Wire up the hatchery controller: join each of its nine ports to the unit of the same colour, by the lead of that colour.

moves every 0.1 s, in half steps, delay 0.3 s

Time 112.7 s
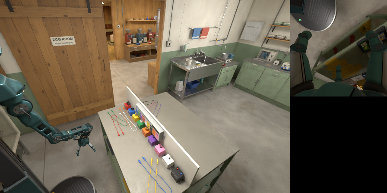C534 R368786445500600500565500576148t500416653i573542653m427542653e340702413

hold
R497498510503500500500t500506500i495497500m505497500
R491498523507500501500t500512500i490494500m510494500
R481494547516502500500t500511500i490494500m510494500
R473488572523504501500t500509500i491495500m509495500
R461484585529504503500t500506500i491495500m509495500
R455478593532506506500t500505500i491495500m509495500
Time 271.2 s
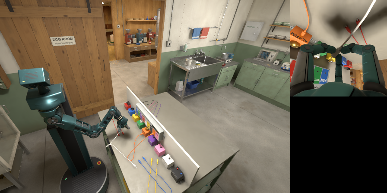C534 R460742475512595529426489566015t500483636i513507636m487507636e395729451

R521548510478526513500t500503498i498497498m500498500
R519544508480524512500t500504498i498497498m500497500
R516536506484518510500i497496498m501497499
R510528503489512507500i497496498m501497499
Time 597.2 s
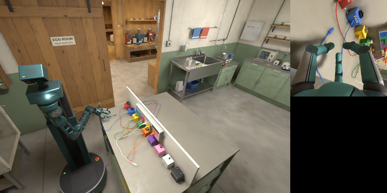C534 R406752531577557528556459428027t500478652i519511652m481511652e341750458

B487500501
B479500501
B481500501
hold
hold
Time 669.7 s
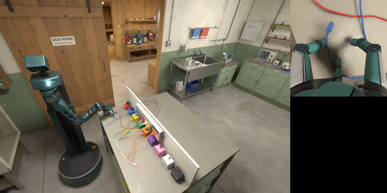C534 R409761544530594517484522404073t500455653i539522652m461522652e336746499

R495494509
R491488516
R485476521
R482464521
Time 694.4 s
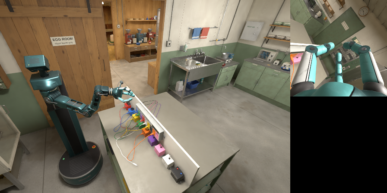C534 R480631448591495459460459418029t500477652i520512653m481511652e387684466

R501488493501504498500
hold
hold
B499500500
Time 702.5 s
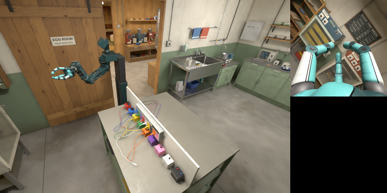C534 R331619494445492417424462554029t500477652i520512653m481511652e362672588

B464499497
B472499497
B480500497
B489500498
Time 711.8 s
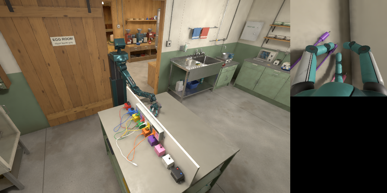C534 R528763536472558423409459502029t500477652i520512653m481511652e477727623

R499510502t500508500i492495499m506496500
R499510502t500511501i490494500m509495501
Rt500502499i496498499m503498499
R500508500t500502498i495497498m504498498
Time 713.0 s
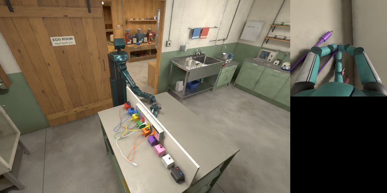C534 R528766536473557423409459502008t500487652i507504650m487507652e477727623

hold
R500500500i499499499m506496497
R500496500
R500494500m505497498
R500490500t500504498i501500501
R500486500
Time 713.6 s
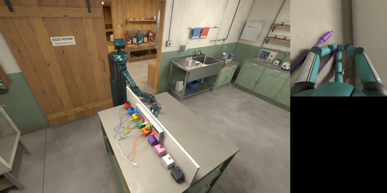C534 R528766536473558423409459502007t500486653i507504650m487507652e477727623

R500482500
R500474500
R499464502
R495448506
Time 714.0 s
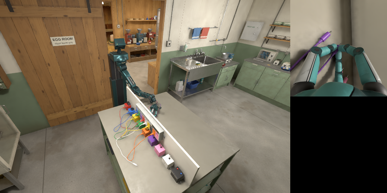C534 R528764536473558423409459502008t500487653i507504651m487508653e477727623

R491436511
R491426516497500500500
R492416519494498500500
R497406519492494501500
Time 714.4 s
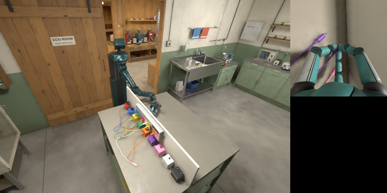C534 R527755537473558423409459501008t500487652i507504651m487508653e477727623

R503400515487490500500
R508394515483488499500
R511392515480488499500
R512390513480488499500
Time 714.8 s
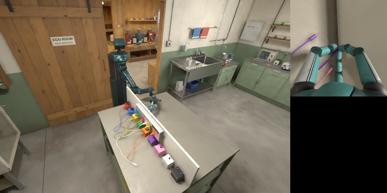C534 R526736540476554419409459500008t500487652i507504651m487508653e478727624

R512390513480488499500
R512390513479486500500
R512390513479486500500
R512390513480486499500
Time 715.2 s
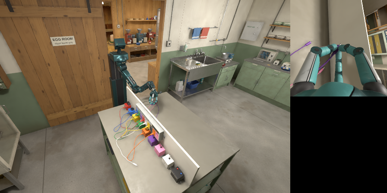C534 R529713543485542411408461497008t500487652i507504651m487508653e482724624

R512390513480486499500
R514392512480486499500
R514390512480488499500
R511390512480488499500
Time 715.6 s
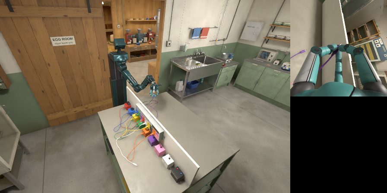C534 R532689546495529404408461493008t500487652i507504651m487508653e487718622

R512390513480486499500
R512392513480486499500
R511392512480486499500
R511390512480486499500
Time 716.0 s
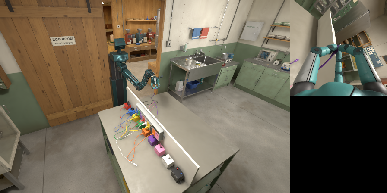C534 R535665548505514401409460490008t500487652i507504651m487508653e493708620

R511390512480486499500
R514390512480484499500
R514390512480484499500
R511390512480486499500
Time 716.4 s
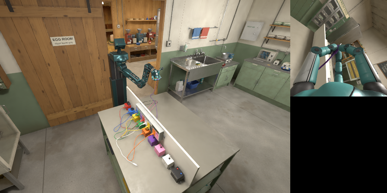C534 R537641551515500401410459486008t500487652i507504651m487508653e497696616

R511390512479486497500
R512390513479486497500t500503499m506496497
R514390512480486499500
R512390510480484499500
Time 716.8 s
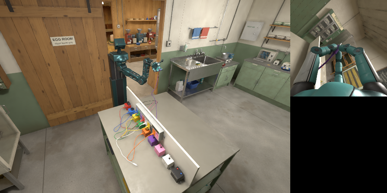C534 R540618554525485404411458483008t500487652i507504651m487508653e500682613

R511390512480484499500
R511392512480486499500
R511394512480486499500
R509408511483488499500
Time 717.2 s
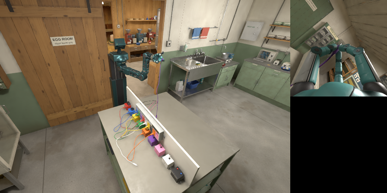C534 R544594556535471411412456480008t500486653i507504651m487507653e500666610

R508428506486490498500
R505460504t500504498i499499499m506496497
Rt500505498
R502498501500498500500t500504498m505496497
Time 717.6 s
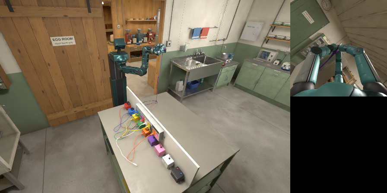C534 R546573559542460419414455478008t500486653i507504651m487507653e497652609

Ri501500500m505497497
hold
Rt500503499
hold
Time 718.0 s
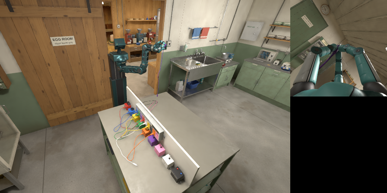C534 R547569560544458421414454477007t500486653i506504650m487507652e497650609

hold
hold
hold
hold
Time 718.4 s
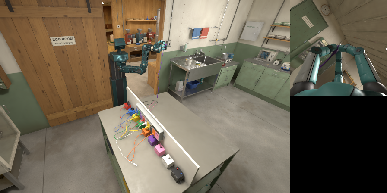C534 R547569560544458421414454476008t500486653i507504650m488507652e497650609

hold
R500498513498494499500t500504498m504497498
R501494530498488496500
R504488554500480494500
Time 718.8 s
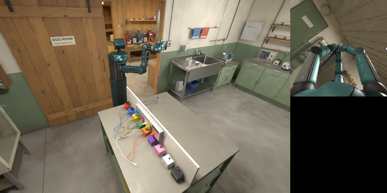C534 R547569560544458421414454476008t500486653i507504650m488507652e497650609

R505484575498472493500
R506480589497466492500m504496498
R506480592497464492500m504496498
R507480590497462492500m504496498
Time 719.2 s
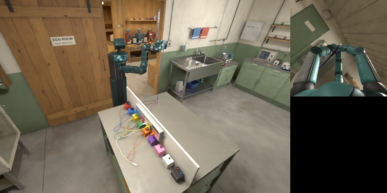C534 R547568568551456426416457467008t500486653i507504650m487507652e497651609

R507480590497462492500m504496498
R507480590498462490500t500504498m504496498
R507480593498462490500m504496498
R507480593497462492500m504496497
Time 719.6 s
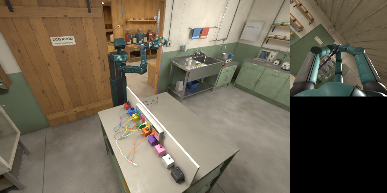C534 R549563588566451443425461447008t500486653i507504650m487507652e498651611

R507480593497464492500m504496497
R509480592497464492500m504496498
R509480592498462490500m504496498
R510480590498462490500m504496498
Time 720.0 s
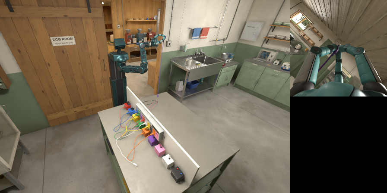C534 R551559608575445463439464429008t500486653i507504650m487507652e501650614

R510482590497462492500m504496498
R509482592497462492500m504496498
R509480592497462492500m504496498
R509480592498464490500m504495498
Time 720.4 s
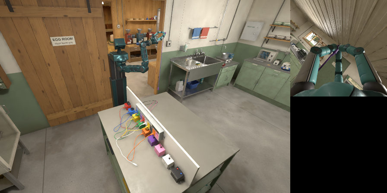C534 R552555628578440485458467416008t500486652i507504650m487507652e504649620

R509480592498464490500m504495498
R512480591497462492500m504495498
R510480590497464492500m504495497
R508482586498466490500m504495497
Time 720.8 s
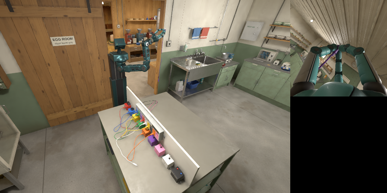C534 R554551648575435507480467408008t500486652i507504650m487507652e508648629

R508484580498468490500m504495497
R508488562498474493500m504496498
R505492541498482496500m504496498
R500494518m504496498
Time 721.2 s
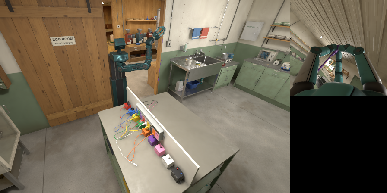C534 R556546668567430527502466406008t500486652i507504650m487507652e512646639

Rm504495498
Rm504495498
Rm504495498
Rm504495497
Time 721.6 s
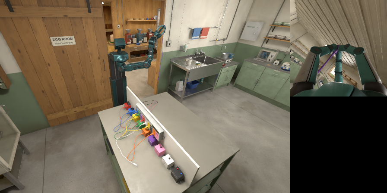C534 R556545676561429535512465407008t500486652i507504650m487507652e512645642

Rm504495497
Rm504495497
R500492500m503495498e500492500
R500476500m503495498e500476500
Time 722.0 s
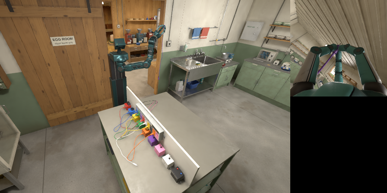C534 R556545676561429534512465407008t500486652i507504650m487507653e512645642

R498460499m503495498e498458499
R497448500m504495498e497448500
R499448502m504495498e497448500
R499456502m504495498e500456500
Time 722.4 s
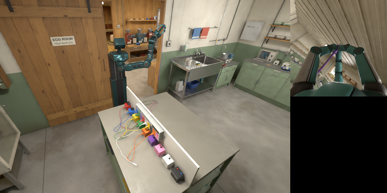C534 R557541676561429535512465407008t500486652i507504650m487507652e512640642

R500462500m504495497e501460498
R501466498m504495497e501464498
R501476498m504495497e503476497
Rm503495498
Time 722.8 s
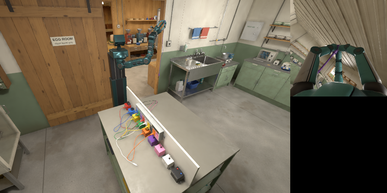C534 R556531676561429535512465407008t500486652i507504650m487507653e512630642

Rm503495498
R500500500m503495498
Rm504495498
Rm504495498
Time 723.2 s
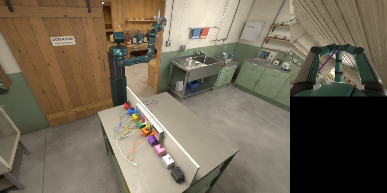C534 R557527676561429535512465407008t500486652i507504650m487507652e512627642

Rm504495498
Rm504495497
Rm504495497
Rm504495497 B500500498
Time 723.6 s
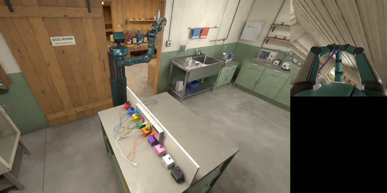C534 R557527676561429534512465407008t500486652i507504650m487507653e512627642

Rm503495498 B500500493
Rm503495498 B499500485
Rm503495498 B498500478
R497500497m504495498 B498500471
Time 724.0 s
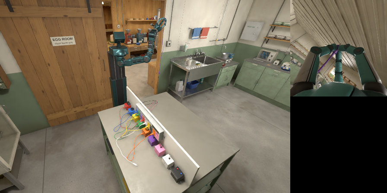C534 R557527676561429534511465407008t500486652i507504650m487507652e512627642

Rm504495498 B498500464
Rm504495498 B498500458
Rm504495497 B497500452
R500498497m504495497 B497500446
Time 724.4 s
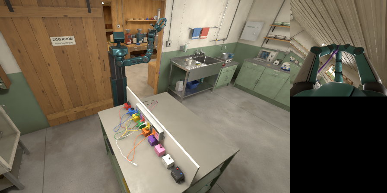C534 R555527667564429530505465406008t500486652i507504650m487507653e508627635

R498498499m504495497 B497500441
Rm503495498 B497500436
Rm503495498 B496500432
R498500499m503495498 B496500427
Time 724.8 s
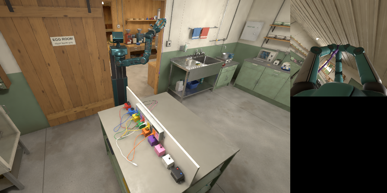C534 R553527650567429522493465407008t500486652i507504650m487507652e502627626

Rm504495498 B495500424
Rm504495498 B495500421
Rm504495498 B495500418
Rm504495497 B496500415
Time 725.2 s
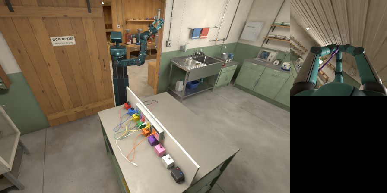C534 R542527623570429506472465411008t500486652i507504650m487507652e485627609

Rm504495497 B495500414
Rm504495497 B495500413
Rm503495498 B495500412
R499498502m503495498 B495500412
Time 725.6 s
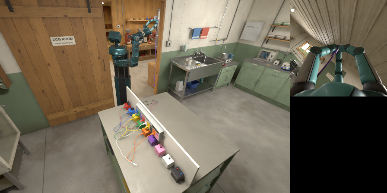C534 R524527598570429489451465420008t500486652i507504650m487507652e465627598

Rm503495498 B495500414
R499500502m504495498 B495500415
Rm504495498 B495500416
Rm504495497 B495500419
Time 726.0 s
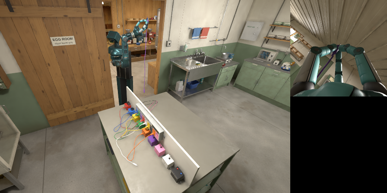C534 R502527579565429474435465433008t500486652i507504650m487507652e448627592

Rm504495497 B495500422
Rm504495497 B496500426
Rm503495498 B496500430
Rm503495498 B496500435
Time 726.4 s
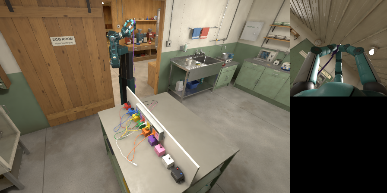C534 R470527563556429457419465453008t500486652i507504650m487507652e420627591

Rm503495498 B496500440
Rm504495498 B497500446
R504498501m504495498 B497500451
Rm504495498 B497500458
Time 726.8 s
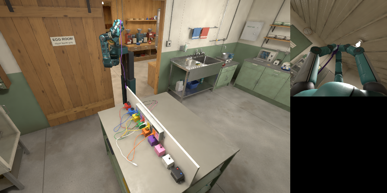C534 R445527557546429447411465470008t500486652i507504650m487507652e402627595

Rm504495497 B497500464
Rm504495497 B498500471
Rm504495497 B499500477
Rm503495498 B499500484
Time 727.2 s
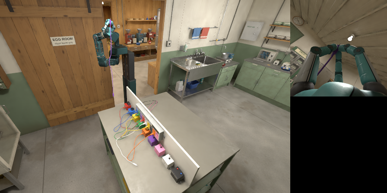C534 R428527556538429441408465483008t500486652i507504650m487507653e391627599

R501500498m503495498 B499500491
Rm503495498
Rm504495498
Rm504495498
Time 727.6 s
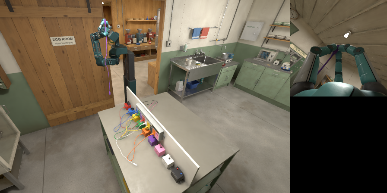C534 R420527556535429439407465488008t500486652i507504650m487507652e387627601

Rm504495498
Rm504495497
R499500502m504495497
Rm504495497
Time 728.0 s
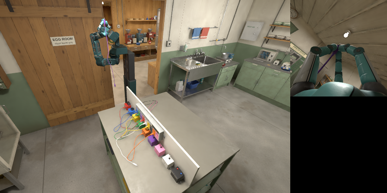C534 R420527556534429438407465489008t500486652i507504650m487507653e387627601

Rm503495498
Rm503495498
Rm503495498
Rm504495498
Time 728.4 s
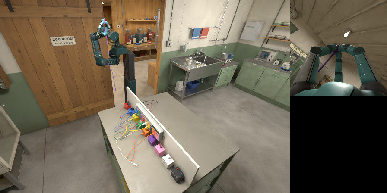C534 R420527556534429438407465489008t500486652i507504650m487507652e387627601

Rm504495498
Rm504495498
Rm504495497
Rm504495497
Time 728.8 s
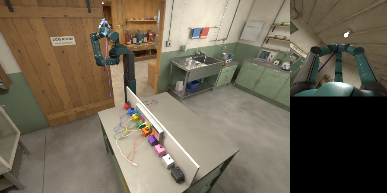C534 R420527556534429438407465489008t500486652i507504650m487507653e387627601

Rm504495497 B503500500
Rm504495498 B509500500
Rm504495498 B517500500
Rm504495498 B526500500
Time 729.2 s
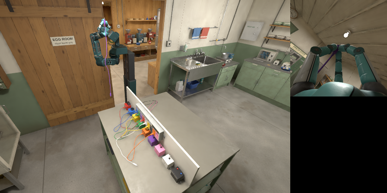C534 R420527556534429438407465489008t500486652i507504650m487507652e387627601

Rm504495497 B534500500
Rm504495497 B541500500
Rm504495497 B548500499
Rm504495498 B554500499
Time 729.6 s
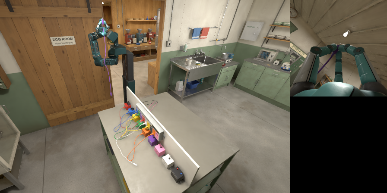C534 R413527553534429438407465489008t500486652i507504650m487507653e377627596

Rm503495498 B560500498
Rm504495498 B564500498
Rm504495497 B567500498
Rm504495497 B570500498
